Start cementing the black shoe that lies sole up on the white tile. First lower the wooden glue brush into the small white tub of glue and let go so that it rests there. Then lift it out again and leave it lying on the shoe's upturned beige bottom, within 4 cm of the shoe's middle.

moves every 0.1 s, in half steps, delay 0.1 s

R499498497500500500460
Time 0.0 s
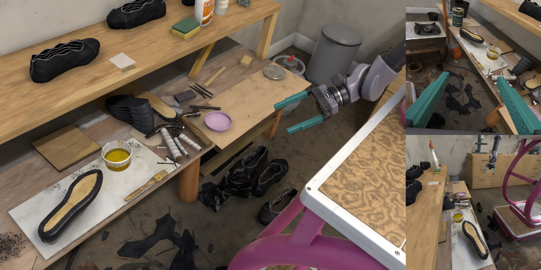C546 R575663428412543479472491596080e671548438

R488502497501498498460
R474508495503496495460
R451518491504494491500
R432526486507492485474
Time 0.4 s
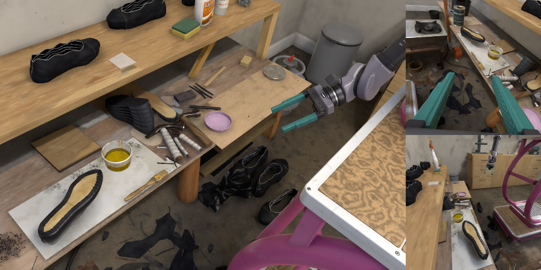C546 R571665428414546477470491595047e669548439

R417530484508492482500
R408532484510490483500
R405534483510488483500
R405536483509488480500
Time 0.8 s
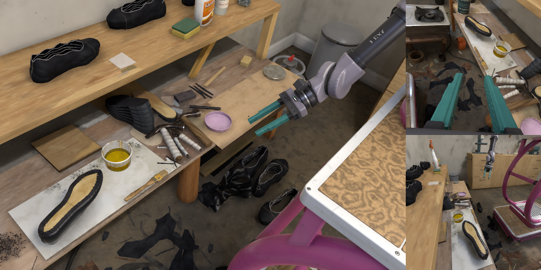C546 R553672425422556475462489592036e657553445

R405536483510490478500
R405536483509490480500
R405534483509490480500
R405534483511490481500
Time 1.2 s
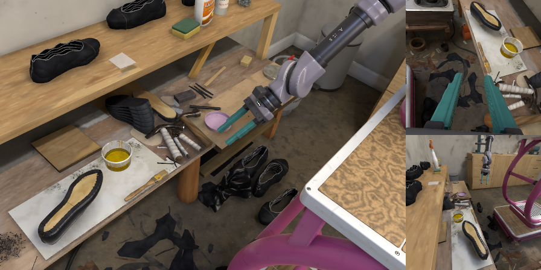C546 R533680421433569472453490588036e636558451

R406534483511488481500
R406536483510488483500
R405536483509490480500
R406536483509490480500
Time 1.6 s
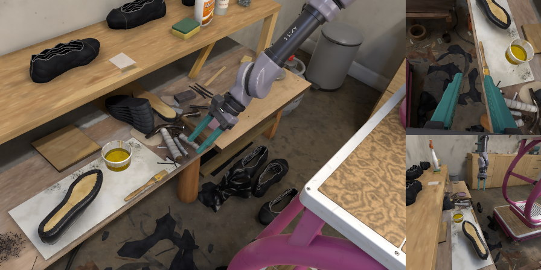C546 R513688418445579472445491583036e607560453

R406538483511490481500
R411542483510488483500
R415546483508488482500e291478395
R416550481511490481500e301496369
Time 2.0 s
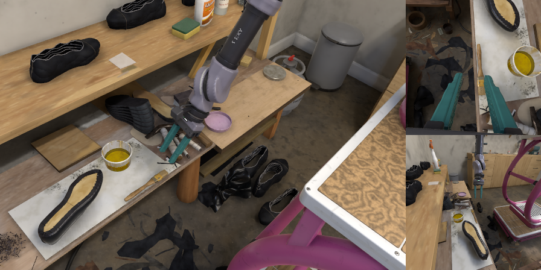C546 R494697415458587473437494578036e566554443

R425560481511490481500e330524353
R432568480510490483500e363552349
R447572480509490484500
R464572479508492486500
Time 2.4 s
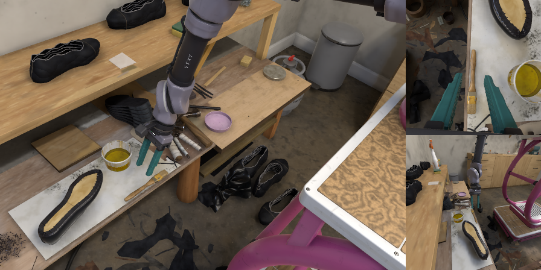C546 R480709412471593476432498573036e530558414

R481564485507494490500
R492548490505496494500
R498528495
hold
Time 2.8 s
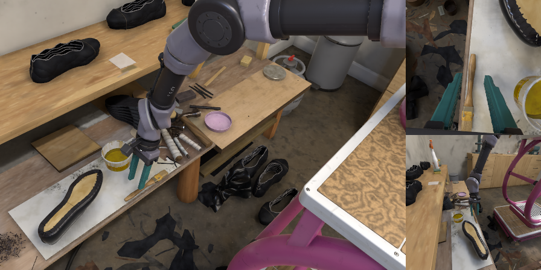C546 R474722408480596479428500569036e522574395

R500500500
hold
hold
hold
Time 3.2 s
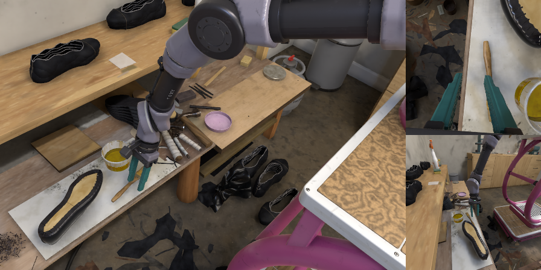C546 R474723408480596479428500569036e522575394

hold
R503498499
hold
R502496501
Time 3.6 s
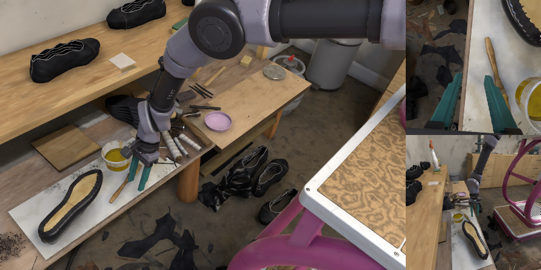C546 R475723408479596479428500570036e522575395

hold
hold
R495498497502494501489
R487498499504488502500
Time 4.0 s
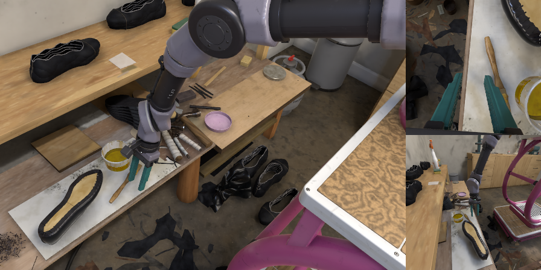C546 R475723408479596479428500569036e522575395

R478498499506482505500
R473496496507478508500
R467496496509474509500
R464498497509470509500
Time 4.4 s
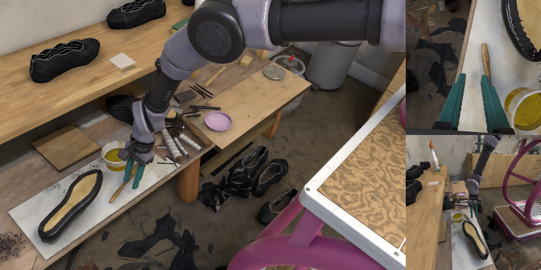C546 R470723408479596480419494558025e521576393

R463508494509472509500
R468516494507478508500
R477526494506486505500
R483530494
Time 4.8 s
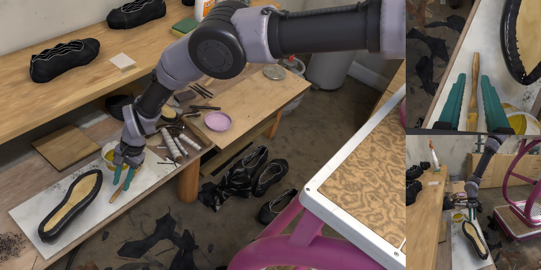C546 R463725407477596482410486542025e522582390

R490532493
R494526493
R497514497
hold
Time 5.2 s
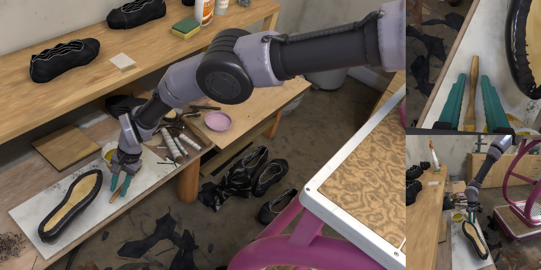C546 R461732406477596482410486541025e526594386

hold
R500498500
hold
R500498500500500500475
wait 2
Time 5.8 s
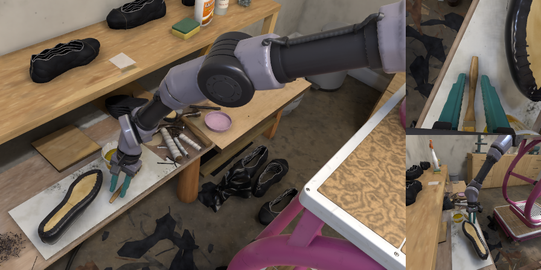C546 R460732406477596482410485541025e527595385

hold
hold
hold
R501494498
R500478500
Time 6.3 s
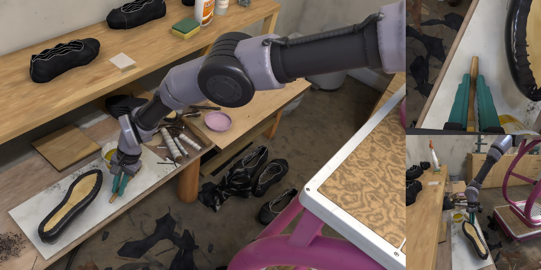C546 R461732406477596482410485541011e527595385

R497456501499502502500
R497428501
R498406499497502501500
R496390500497504501500
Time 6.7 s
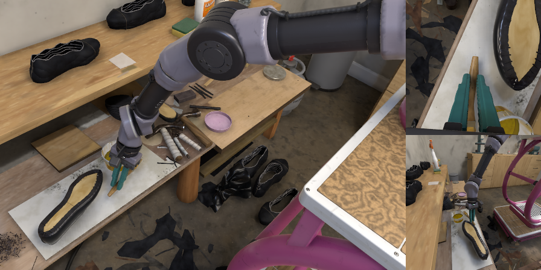C546 R460721406475595483411484542011e522582389

R495388502497506503500
R484396506493514510500
R473412512489522515500
R466438517485526517500
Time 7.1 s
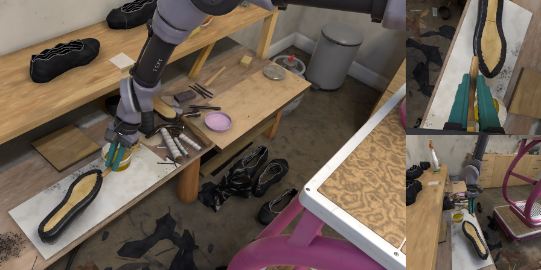C546 R458700407469593482415481550011e518557398

R462460520486530520500
R465478524486530522500
R466484526486530522500
R469488530486532522500
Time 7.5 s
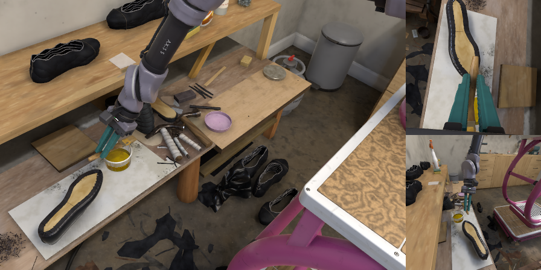C546 R450693411452586481431477568011e527553412

R471490529486532522500
R473490530487530523500
R475492530487530523500
R480492535485532524500
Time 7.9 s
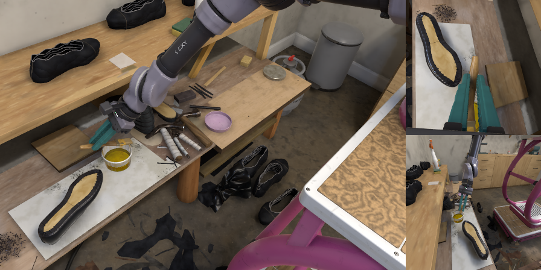C546 R444691418436576485451475584011e545566427

R481492536487530523500
R488494530492524518500
R493496519494516513500
R497498512496512509500
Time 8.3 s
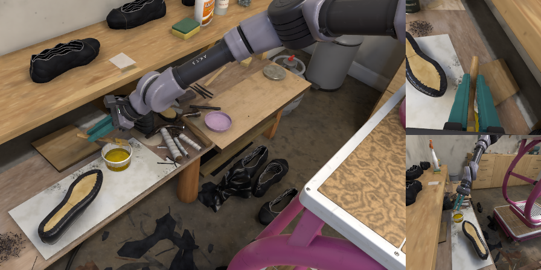C546 R441690424425565493471478593011e566589431

R495498511495510506500e517526492
R495498511497510507500e504508495
R495496511497510507500e498500499
R498498510497510507500e501504498
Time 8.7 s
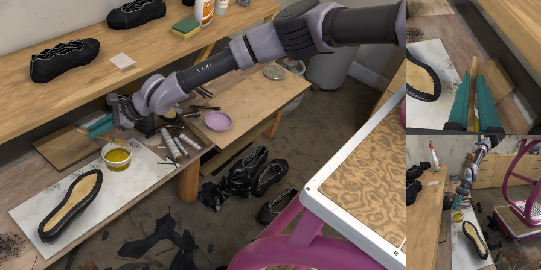C546 R440690427421561496480479596011e570595430

R500498509495510506500e501502498
R500498509495510506500e498502499
R498498510497510507500e496500498
R498498510497510507500e496500498
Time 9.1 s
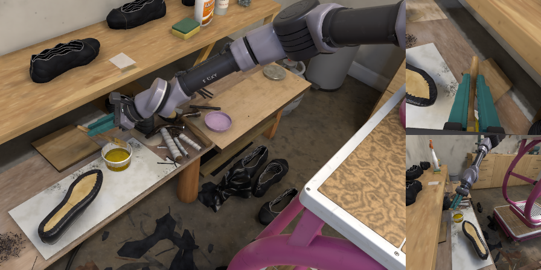C546 R440690430418557500488482598011e570595430

R498496508494510508500e496500498
R498496514493516510500e495500497
R499498522492520514500e494504495
R499500522492520514500e494506493
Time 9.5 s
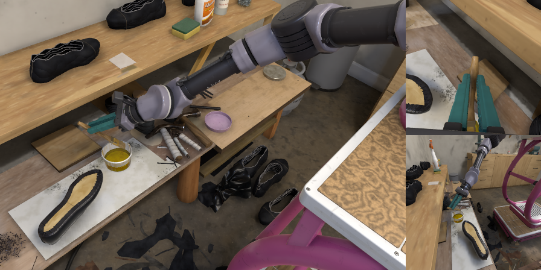C546 R439690433415552506498486599011e569595429

R501498518492516512500e494504493
R500498509
R501498503499504502500
hold
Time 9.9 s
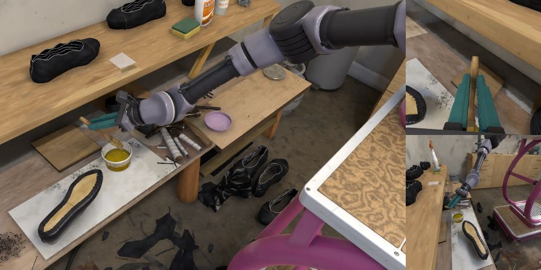C546 R439690436412546512508490599011e568596428

hold
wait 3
R497496497
hold
hold
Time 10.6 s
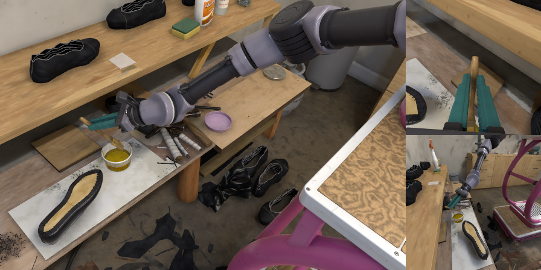C546 R439690436412546512508490599011e568596428

hold
R499516497500500496500e484496492
R498534499500500491500e464496481
R494552499500500487500e455504468
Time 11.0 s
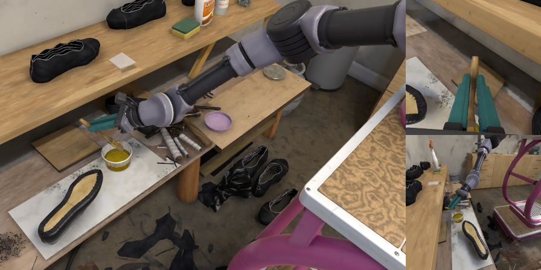C546 R439692435413548512508490599011e566596427

R496564500501500483500e447510458
R498566499501500483500e443510452
R502556501501502487500e445506453
R504542502e453504459
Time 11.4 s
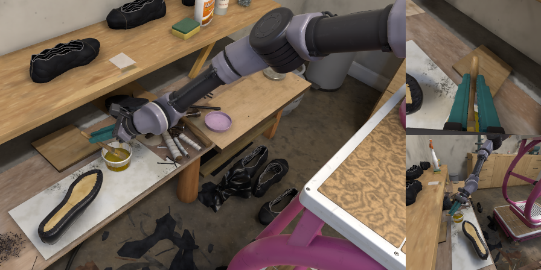C546 R438705436419557512507489599011e557598420

R502528501e463504465
R500512500e479502479
hold
hold
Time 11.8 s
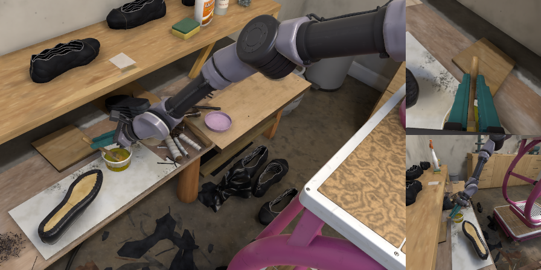C546 R438711436420558512507489599011e549598413

R501498498
hold
hold
R501498498500500500526
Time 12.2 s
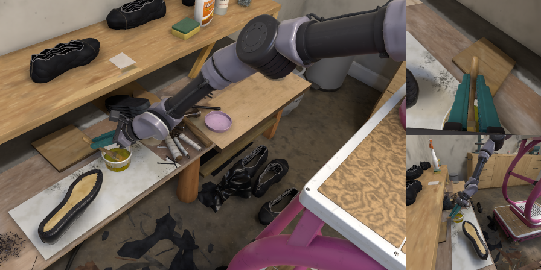C546 R438711436420558512507489599011e549598413

hold
hold
hold
hold
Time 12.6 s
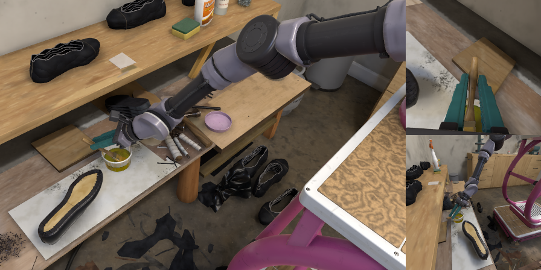C546 R438711436420558512507489599031e549598413

hold
hold
R510494498502500501500
R522492495504502502500
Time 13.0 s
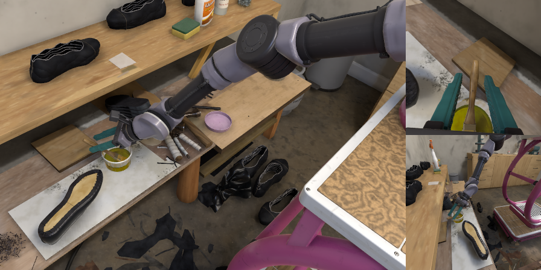C546 R438711436420558512507489599037e549598413

R534488494508504502500
R542486491510504502500
R543486493508504502500
R534490494506504501500
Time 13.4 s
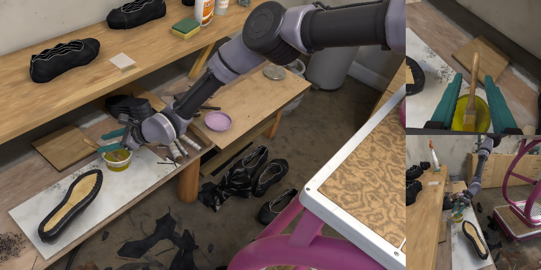C546 R446709434419556517510484598037e552594419

R520494496504502500500
hold
hold
hold
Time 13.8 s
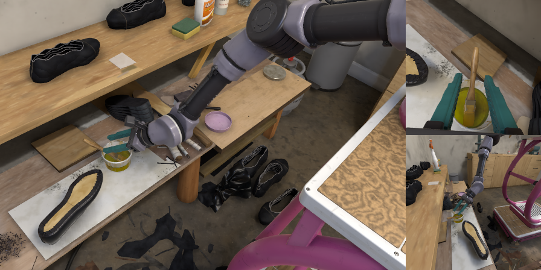C546 R450708434420556520511481598037e554591422

R488504501500502500500
R476512504
R469518506500504500500
R469520506
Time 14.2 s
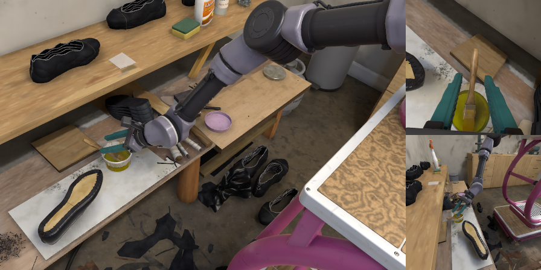C546 R446710435420556521512482598037e553593420

R471518506502504501500e472528452
R478516505502504501500e463518450
R486508502e472506465
hold
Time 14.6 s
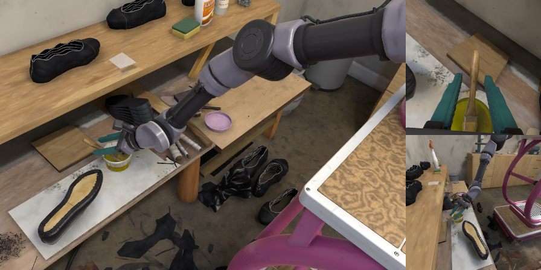C546 R441714436420556523515481597037e547599410

hold
hold
hold
hold
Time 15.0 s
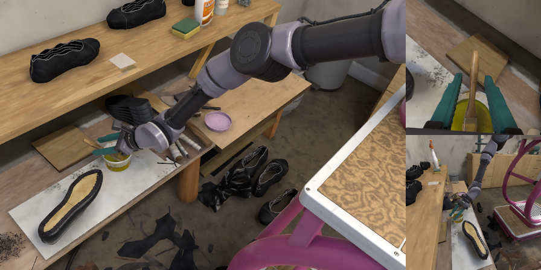C546 R441714436420556523515481597037e546599408

R501496498500500500464
hold
hold
hold
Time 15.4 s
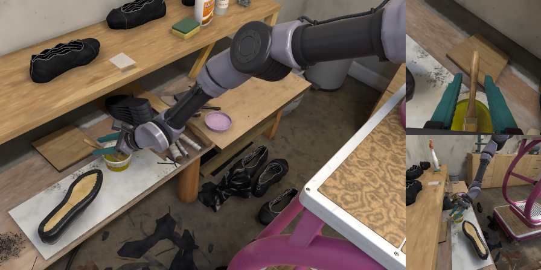C546 R441714436420556523515481597025e546599409

hold
hold
R497490497500498500500
R495474496502496496500
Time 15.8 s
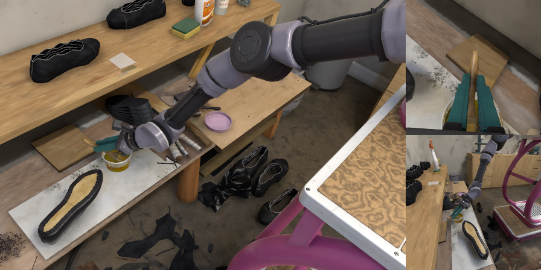C546 R441714436420556523515481597011e546599409

R492458494504492495500
R490450493504490495500
R490452489503488493500
R490454484504486491500
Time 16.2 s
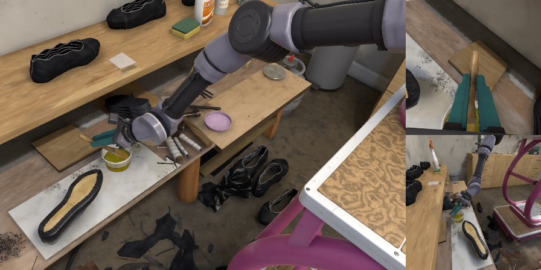C546 R439706435421557520509479597011e544590414

R488464479506480487500
R487478472507476485500
R486490467510472483500
R488498464510470483500
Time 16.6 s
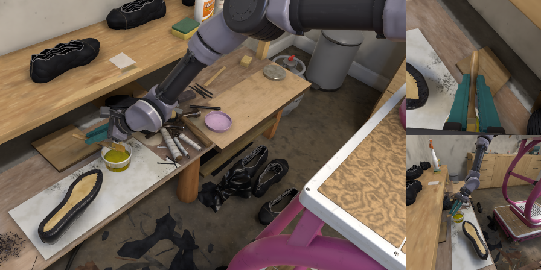C546 R436700430424564511492474596011e540580416

R490498465510470483500
R496500465511470481500
R497502463511468481500
R498504462511468481500
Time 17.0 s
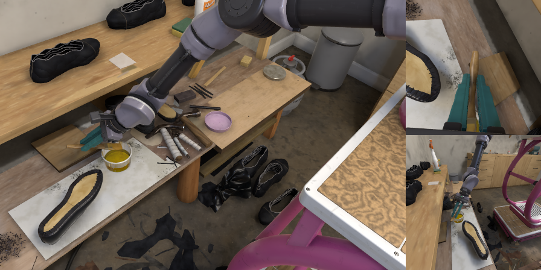C546 R435701423432573501468469589011e537577415

R498504457510470483500e517524506
R494504442510470483500e499516488
R491510423508470482500e478508470
R487512408508470482500e460504453
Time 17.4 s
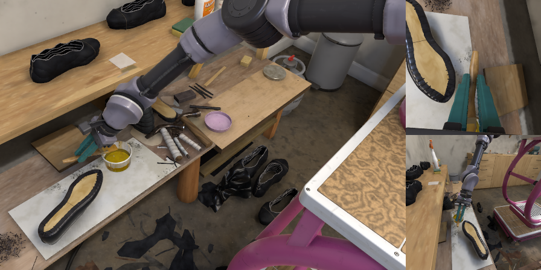C546 R433703412443582492445469577011e539581415

R484512396511470481500e454502442
R484512396511470481500e453506434
R488512402510472483500
R492510413509474484500
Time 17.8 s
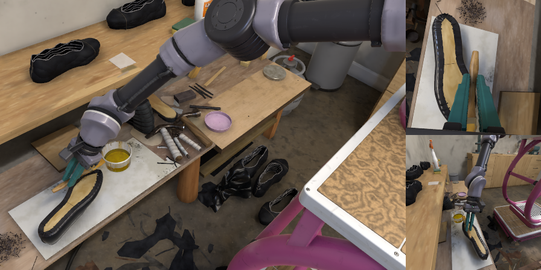C546 R430706392457589487426472561011e530582403

R493508429508478488500
R495506449506484492500
R498502471503490495500
hold
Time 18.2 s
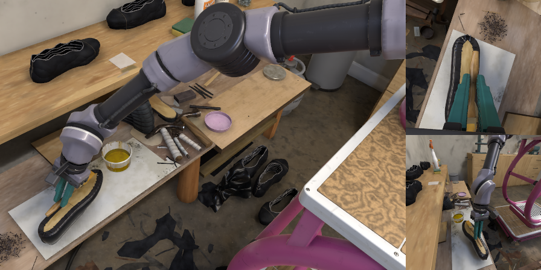C546 R429708379466593486416476548011e524584391

hold
hold
hold
R501498498
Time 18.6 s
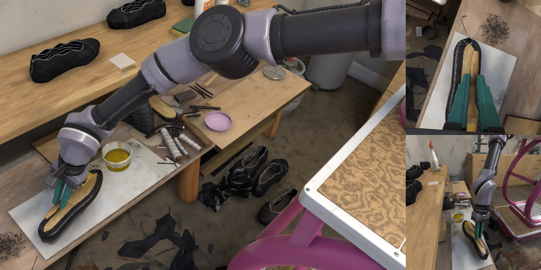C546 R429708378467593486415477547011e523584390

hold
hold
hold
hold
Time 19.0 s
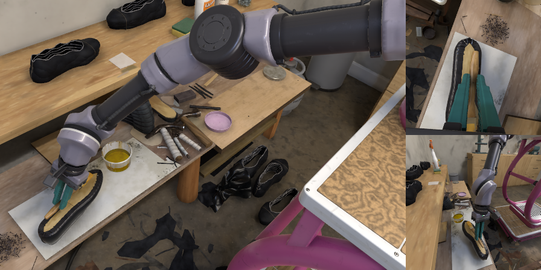C546 R429708378467593486415477547011e523584390

hold
hold
hold
hold
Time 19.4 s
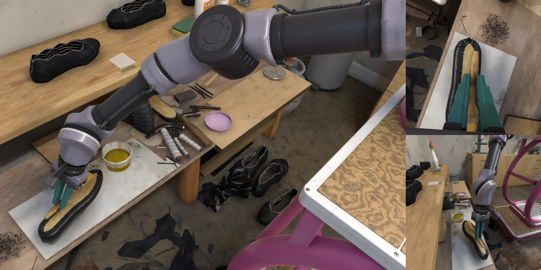C546 R429708378467593486415477547011e523584390

R500510500
R500524500
R501530498
R500526500502500501500
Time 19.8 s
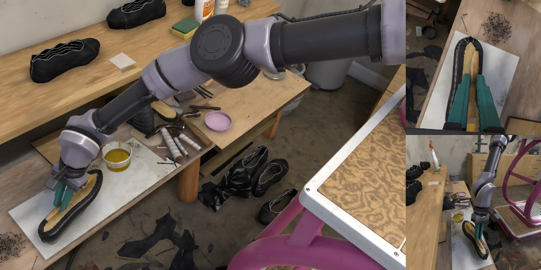C546 R429711378467593486415477548011e524588388

R502516501
hold
hold
hold
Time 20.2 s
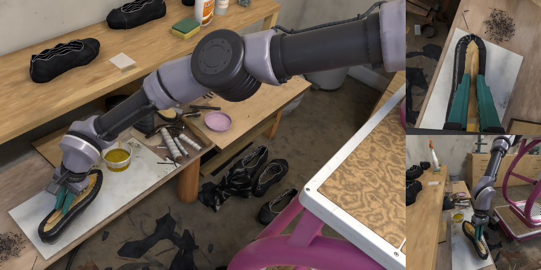C546 R429714378467593486415476547011e525593384

hold
hold
R500498500500502500519
hold
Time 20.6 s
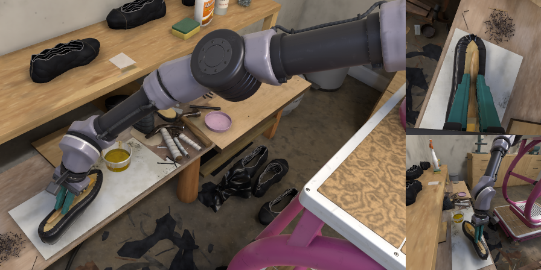C546 R429714378467593486415476547011e525592384

R501498498500500500500
hold
hold
hold
